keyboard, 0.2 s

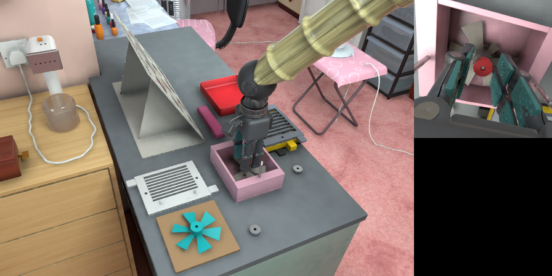R 115 641 671, -1 100 0, -33 0 94, 35. Base. Camera 705, 1 65 76, 100 -2 0

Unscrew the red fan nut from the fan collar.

> e1 x35
